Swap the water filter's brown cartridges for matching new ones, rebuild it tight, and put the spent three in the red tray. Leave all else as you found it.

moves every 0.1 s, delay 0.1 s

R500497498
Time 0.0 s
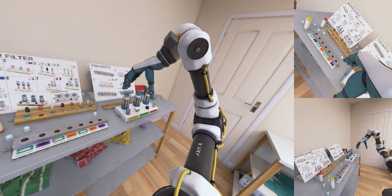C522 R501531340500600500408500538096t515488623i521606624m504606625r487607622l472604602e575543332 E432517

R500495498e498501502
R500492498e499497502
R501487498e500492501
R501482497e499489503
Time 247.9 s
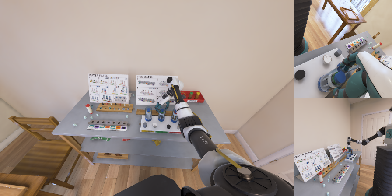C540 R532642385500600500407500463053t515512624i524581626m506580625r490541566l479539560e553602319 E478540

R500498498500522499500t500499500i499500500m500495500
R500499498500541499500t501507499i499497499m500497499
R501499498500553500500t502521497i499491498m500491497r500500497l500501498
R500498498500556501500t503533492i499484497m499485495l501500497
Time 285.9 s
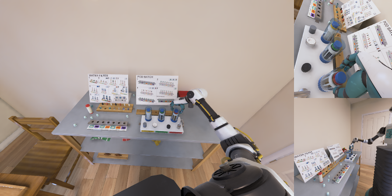C540 R559643383500600500408500540049t516515625i524578625m506579625r490541557l478541552e589603299 E478540

R500495499499447500500
R500495499499450500500
R500495498499465500500
R499495498
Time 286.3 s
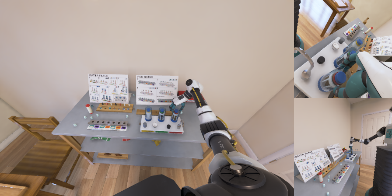C540 R559643383500600500404500472049t516515625i524578625m506579625r490542556l478542551e571599316 E478540

R500495498
hold
hold
Rt500521496i499489498m500489497
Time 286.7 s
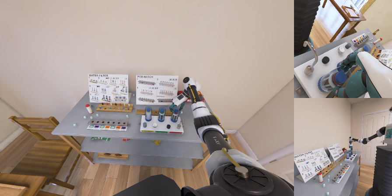C540 R559643383500600500406500466049t516515625i524578625m506579625r490542556l478542551e570598317 E478540

R499496498t500502500i500499500m500499500
R499497498t500498500i500502500m500502500
R500498499500504500500t500496500i500504500m500504500
R500499499500521500500t500493500i500507500m500507500r500499502l500499501
R501499498500539500500t499495500r500499504l500499504
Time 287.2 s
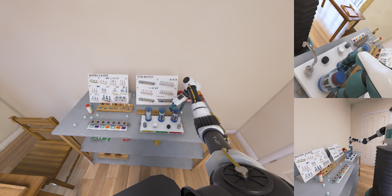C540 R559643384500600500403501476059t516510625i524583625m506584626r490542556l478541551e573599314 E478540

R501499497500549500500t499498500i499501500m500501500l500499503
R500498497500552500500t500501500r500499506l501499505
R498498497500552501500t500502500
R497498498500549501500i500499500r500500504l500500503
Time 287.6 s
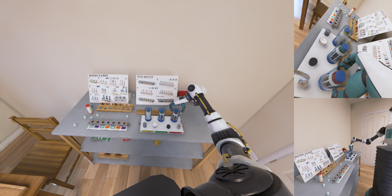C540 R559643383501600499409501542062t515508625i523585625m506585626r490540563l478540557e591603297 E478540

R497498499501548501500r500500502l500500502
R498499500501547500500r500500502
R498499499500547500500
R498499499500550500500l501499501
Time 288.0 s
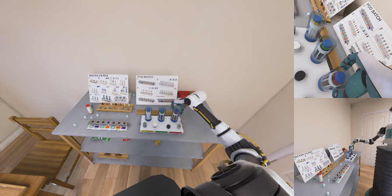C540 R559643383500600500453500588061t515509625i524584625m506585626r490540566l478540559e596607287 E478540

R499499499500554500500
R499499500500556500500
R499499500500557500500
R499500500499556499500
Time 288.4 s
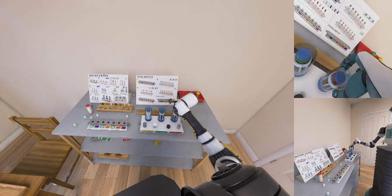C540 R559642384499600501524500597061t515509625i524584625m506585626r490540566l479539559e577622287 E478540

R498500499499557499500
R498499499499557499500
R498499499499556499500
R499499499498557499500
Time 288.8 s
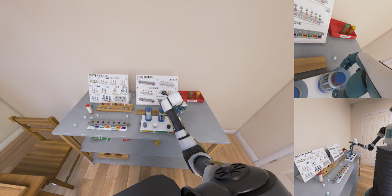C540 R560643384499600501585500553061t515509625i524584625m506585626r490540566l479539559e552625296 E478540

R498499498498554500500
R498498498499538500500
hold
hold
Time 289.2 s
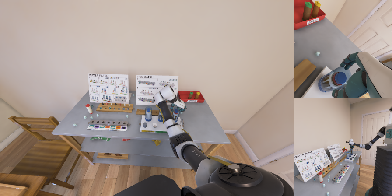C540 R560643383500600501600500503061t515509625i524584625m506585626r490540566l479539559e543618305 E478540

hold
hold
Rt500504500i500495500m500495500
hold
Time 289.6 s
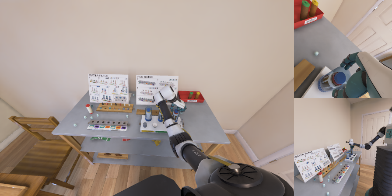C540 R560643383500600500600500503059t515510625i524583625m506584626r490540566l479539559e542618306 E478540

R499499499500499500500i500495500m500495500
R499498498500495500500t500504500i500495500m500494500
R500498498500478500500t500500499i500499500m500499500
R500498499500459500500t500513498i500494499m500494498r500500499l500500499
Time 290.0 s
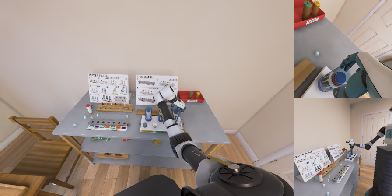C540 R560643383500600500599500514053t516512625i524580626m506579626r490540566l479539559e544620303 E478540

R499498499500446500500t501527495i499487498m500487496r500500497l500500497
R499497498501443500500t502536491i499483497m500483495l501500497
R500497498501444500500r500500497
R500497499500445500500t502536490i498480496m499481494r500500497l501501497
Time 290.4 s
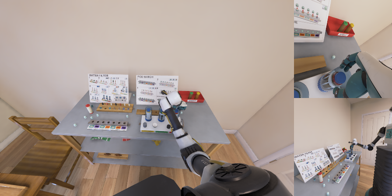C540 R560643383500600500563500577049t516514624i524579625m507578625r490540563l479539557e560626291 E478540

R499497499500444500500
R499497499500444501500r500500497l500500498
R499496499500444501500r500500497l500500498
R500496499500445501500
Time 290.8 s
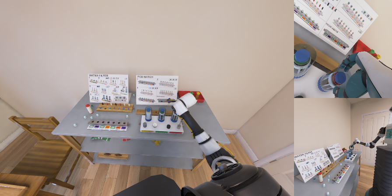C540 R559643383501600499492501600049t516515624i524579625m505578625r490540559l479539554e587616286 E478540

R500496499500448501500
R500496498500451501500r500501498l500501499
R500496499500453501500
R500496499500454501500
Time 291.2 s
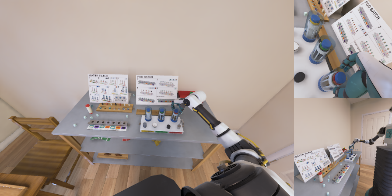C540 R559643383501600500431501572049t515515624i523579625m505578625r491541557l479540552e596604290 E478540

R500496499500453500500r499501499l500501499
R500496499500450500500
R500496499500447500500
R500496499500446500500t502535490r500502499
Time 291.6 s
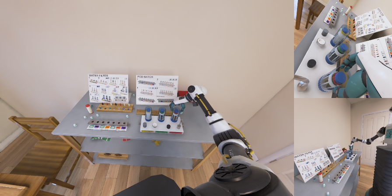C540 R559643383500600500401500514049t516515624i524579625m505578625r490541556l478541551e584603304 E478540

R500495498500449500500
R499495498500466500500
hold
hold
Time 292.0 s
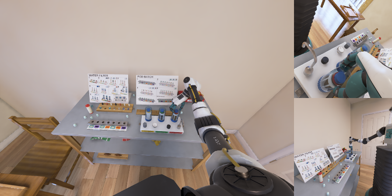C541 R559642383500600500406500466049t516515624i524579625m505578625r490543556l478541551e570598316 E478540

R500495497500500500500
hold
hold
R500496498t500519497i499490499m501490498
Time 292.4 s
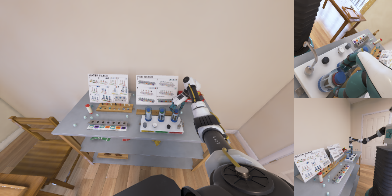C540 R559642383500600500406500466049t515515624i524579625m505578625r490543556l478541551e569598316 E478540

R500497498500501500500t501500500i499500500m500499500
Rt500498500i500502500m500502500
R500498498500505500500t500496500i500504500m499504500
R500499499500521499500t500493500i500507500m500506500r500499502l500499501
R500500498500540499500t500495500m500506500r500497503l501497503
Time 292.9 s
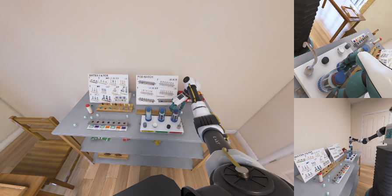C540 R559642383500600500404500470056t515511624i523583626m505582626r490543556l478541551e572599315 E478540

R501499497500551500500t500498500i500501500m501502500r500498506l501498505
R500498497501553501500t500501500i500498500r500499504l500499503
R498498498501552501500t500502500l500500502
R497499498501549501500r500500502l500500502
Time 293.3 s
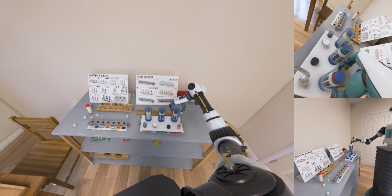C540 R560642383501600500407501536063t515508624i523585626m506585626r490540561l478539555e591603297 E478540

R497499499501547501500
R498499499500547500500r500500502
R498499499500548500500r500500502l501500502
R498499499500550500500r500500502
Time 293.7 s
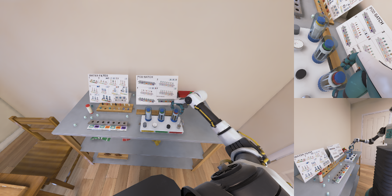C540 R559642383500600499447501585061t515509624i523585626m506585626r490540563l478539557e596607287 E478540

R499500499500554500500r500500502
R499499500500557500500r500500502l500500501
R498499500500557499500
R498499500499557499500
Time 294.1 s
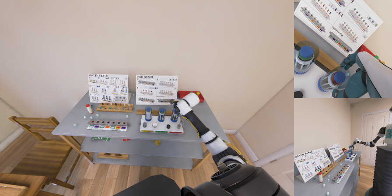C540 R559642383499600500517500599061t515509624i523585626m506585626r490540566l479539559e576622287 E478540

R498500499499557499500
R498500499499556499500
R498500499499556499500
R498499499499557500500
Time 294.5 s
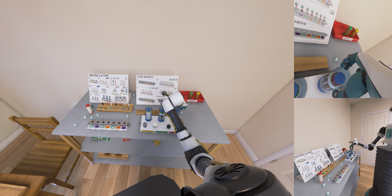C540 R560642384499600501581500559061t515509624i523585626m506585626r490540566l479539559e552625297 E478540

R498498498499553500500
R498498498499535499500
R499498498499515499500
hold
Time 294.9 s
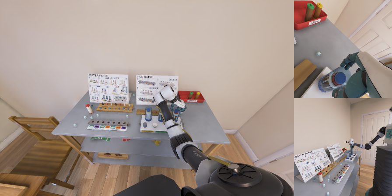C540 R560642383500600501600500504061t515509624i523585626m506585626r490540566l479539559e542618305 E478540

hold
hold
Rt500505500i500496500m500495500
R498498499500499500500
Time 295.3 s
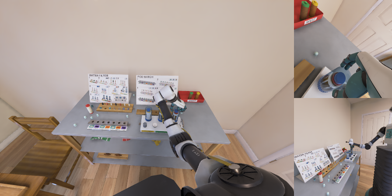C540 R560642383500600500600500503061t515509624i523585626m506585626r490540566l479539559e542618306 E478540

Rt499505500i500495500m500495500
R499498499500495500500t499499500i500495500m500494500
R500498499500478500500t500505500i500498500m500497499
R500498498500458501500t501519497i500492499m500491497r500500498l500501498
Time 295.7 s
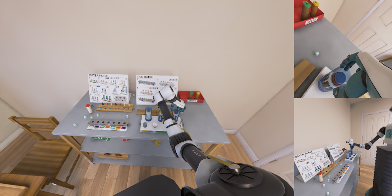C540 R560642383500600500600500508053t515512624i523580626m506580626r490540566l479539559e544620304 E478540

R499498498500447501500t503533493i499486498m500486496r500500497l501500497
R500497498500444500500t503536490i499483497m500483495l501500497
R500497499501444500500t502537490i498481497m500481495r500500497l501501497
R500497499501443500500r500500497l501500498
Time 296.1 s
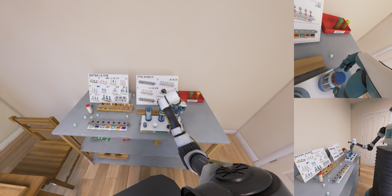C540 R560642383500600499571501571049t517515624i524579625m506579625r490540563l479539556e560626292 E478540

R500497499500443500500r500500497l500500498
R499497499500443500500r500500497l500500498
R499497499500444501500
R499497499500445501500i498481496r500501497l500501498
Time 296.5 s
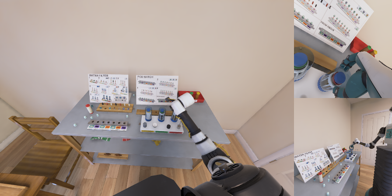C540 R559642383501600500501500600049t516515625i524579626m506579625r490540560l479540554e587616286 E478540

R499496499500448501500
R499496499500451501500
R500496499500453501500r499501499l500501499
R500496499500454501500
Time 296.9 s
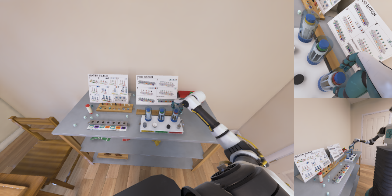C540 R559642383501600500436501577049t516515625i524579626m506579625r490541557l479541552e596603290 E478540

R500496499500453501500
R500496499500450500500r500501499
R500496499500448500500
R500496499500447500500
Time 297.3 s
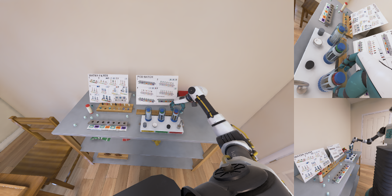C540 R559642383500600500402500522049t516515625i524579626m506579625r490542556l478541551e584603304 E478540

R499496499500450500500
R499495498500466500500
R499495498500485500500
hold
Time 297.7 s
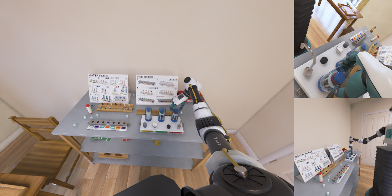C541 R559642383499600500406499466049t516515625i524579626m506578626r490542556l478541551e570598316 E478540

hold
R499496498t500528493i498486497m500486496
R499497498t500510499i499495500m500495499
R499498498500501500500t500499500i500501500m500501500
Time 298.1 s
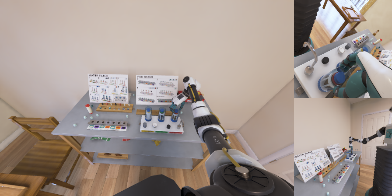C540 R559642383500600500406500466050t516514625i524579625m506579626r490542556l478541551e569598317 E478540

R500498498500505500500t500497500i500503500m500503500
R500499498500522499500t500496500i500505500m500505500
R501499498500540499500t500494500i500507500m500507500r500499502l500499502
R501499497500551500500t499496500i500503500m500503500r500498506l500498505
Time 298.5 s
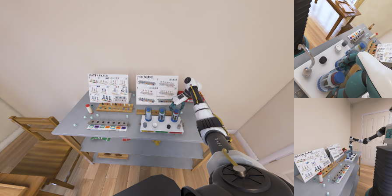C540 R560642383501600500400501492060t516510625i524585626m506584626r490542557l478541552e578601310 E478540

R500498497500553501500t499499500i499500500r500500505l500499504
R498498497500551501500r500499503
R498499498501549501500r500500502l501500502
R498499499501547500500t500501500m500499500r500500502
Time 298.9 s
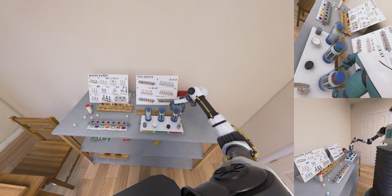C540 R559642383501600499418501558062t515508625i523585626m506585626r490541562l478540556e594603294 E478540

R498499500501547500500r500500502l500500502
R498499500500547500500r500500502l500500502
R498499499500550500500r500500502
R499499499500554500500r500500502
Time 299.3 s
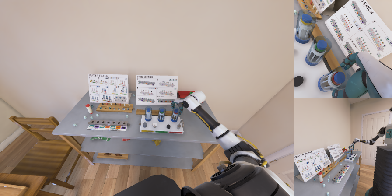C540 R559642383500600499469501595061t515509625i523585626m506584626r490541565l478540559e593610286 E478540

R499499500500557500500r500499501l501500501
R499500500500557500500
R498500499499557499500l500499501
R498499499499557499500
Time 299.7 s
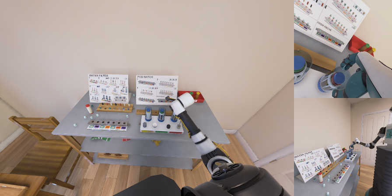C540 R560642384499600501544500590061t515509625i523585626m506584626r490540566l479539560e569624289 E478540

R498499499499557499500
R498499499499556499500
R498500499499556499500
R498499498499553500500
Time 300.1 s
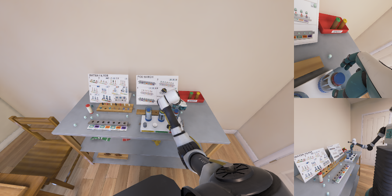C540 R560642384499600501594500534061t515509625i523585626m506584626r490540566l478539560e548623300 E478540

R499498498499535500500
R499498498499515500500
hold
hold
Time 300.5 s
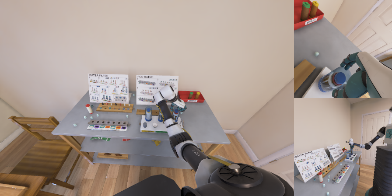C540 R560642383500600500600500503061t515509625i523585626m506584626r490540566l478539560e543618305 E478540

hold
Rt500504500i500496500m500495500
hold
R499498499500499500500t499504500i500496500m500495500
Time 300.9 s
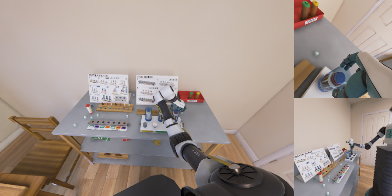C540 R560642383500600500600500504055t516511625i523582626m506581626r490540566l478539560e542618306 E478540

R499498499500495500500t499504500i500496500m500499500
R500498499500478500500t500499500i500495500
R500498499500459500500t500504500i500498500m500496499
R500497498500447500500t501519497i500492499m500489497r500501498l501501498
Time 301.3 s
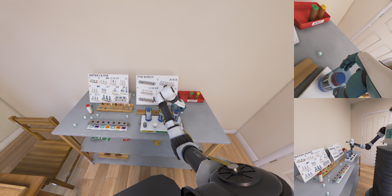C540 R560642383500600500595501531053t515512625i523579626m506580626r490540566l478539560e547622301 E478540

R499497498501444500500t502533492i499486497m500484495r500500497
R500497498501444500500t502536491i499483497m500483495r500500497l501501497
R500496499500444500500t501537489i498481496m500481494r500500497
R500496499500443500500t501536490m500480495r500500497l500500498
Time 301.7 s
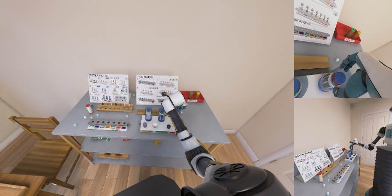C540 R560642383500600499547500588049t517515625i524579625m506579625r490540562l479540557e567625290 E478540

R500496499500443501500r500500497l500500498
R500496499501444501500r500500497l500500498
R500496499500444501500
R499496499500447501500r500501497l500501498
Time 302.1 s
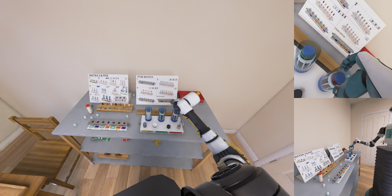C540 R559642383501600500473501596049t517515625i524579625m506579626r490540559l479540554e592611286 E478540

R500496499500451501500
R500496499500454501500
R500496499500454501500r499501499l500501498
R500496499500453501500
